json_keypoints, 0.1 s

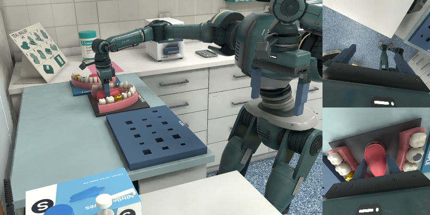R 500 -468 48, 0 0 -100, -20 -98 0, 52. L 391 329 251, 0 0 -100, 0 -100 0, 110. Base. Camera 953 765 530, -47 -79 -40, -85 52 -3
{"right": {"points": [500.5, -468.0, 167.6, 507.3, -432.3, 47.7, 492.7, -503.1, 47.6]}, "left": {"points": [391.2, 328.8, 371.4, 391.3, 263.7, 251.5, 391.2, 393.7, 251.3]}, "base": [0.0, 0.0, 0.000]}

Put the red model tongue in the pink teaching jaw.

{"right": {"points": [500.3, -468.0, 158.2, 506.1, -437.3, 38.2, 493.4, -498.4, 38.2]}, "left": {"points": [391.1, 329.0, 371.3, 391.2, 263.9, 251.3, 391.1, 393.9, 251.2]}}
